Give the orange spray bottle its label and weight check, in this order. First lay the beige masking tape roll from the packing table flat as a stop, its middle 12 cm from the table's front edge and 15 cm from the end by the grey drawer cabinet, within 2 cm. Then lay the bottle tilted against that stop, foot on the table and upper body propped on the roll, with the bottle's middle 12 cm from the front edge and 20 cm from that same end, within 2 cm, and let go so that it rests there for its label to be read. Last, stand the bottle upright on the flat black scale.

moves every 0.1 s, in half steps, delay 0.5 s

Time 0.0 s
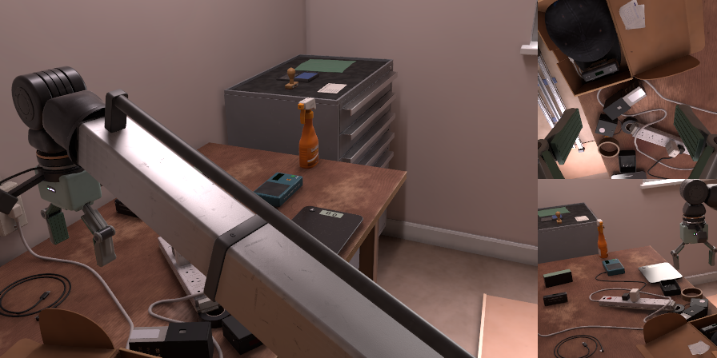C524 R427601415498600500420499559096e446552399

hold
B500499500
B500496502
B500492504
B500488505
B500484507
B500480509
B500477511
B499473512
B499469514
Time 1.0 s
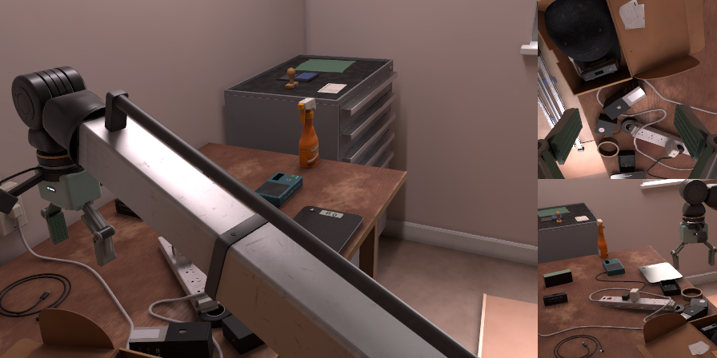C524 R427601415498600500419499559096e446552401

B499465516
B498462517
B497458518
B497454520
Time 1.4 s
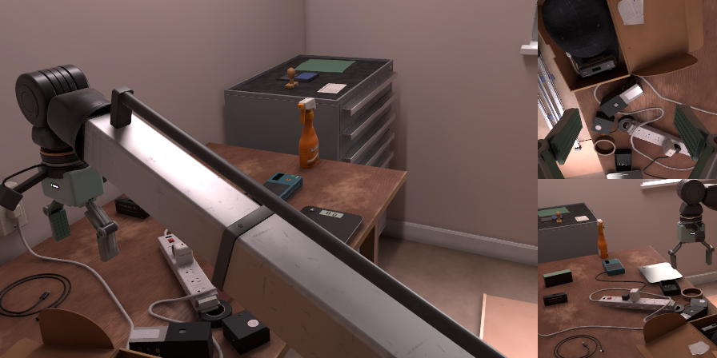C524 R427601418498600500418499557096e447552404

B496451521
B494448523
B493445524
B493442525
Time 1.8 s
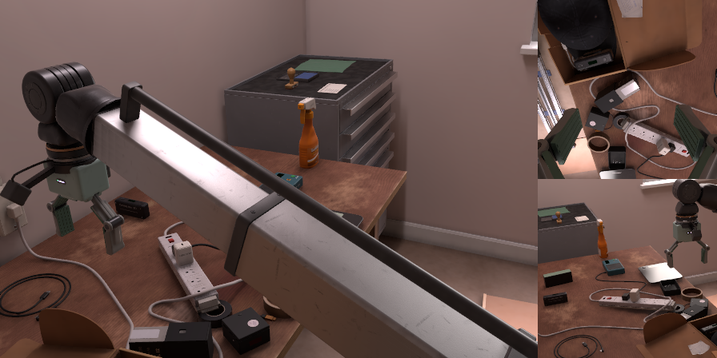C524 R429600423498600500415499553096e449552410

B491440526
B488438527
B487436528
B486433529
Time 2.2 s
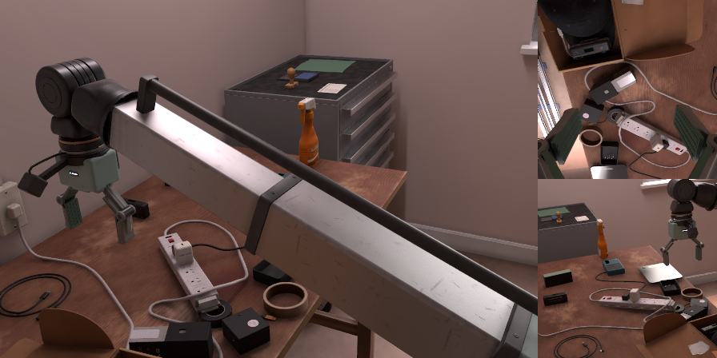C524 R431600429499600500412499547096e452552418

B484431529
B482430530
B479430530
B477429531
